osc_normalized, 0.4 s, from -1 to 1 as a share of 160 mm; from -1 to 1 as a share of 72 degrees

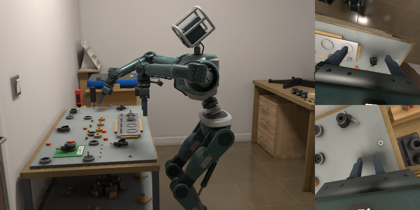R 632 -337 77, 49 -4 -87, -9 -100 -1, 31. L 362 310 172, 0 0 -100, 0 100 0, 110. Base. Camera 448 1873 585, -9 -97 -24, -99 10 -2

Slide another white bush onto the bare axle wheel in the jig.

[0.266, -0.327, -0.109, 0.000, 0.001, -0.122, 0.44, 0.000, 0.000, 0.000, 0.000, 0.000, 0.000, -1.00, 0.000, 0.000, 0.000]
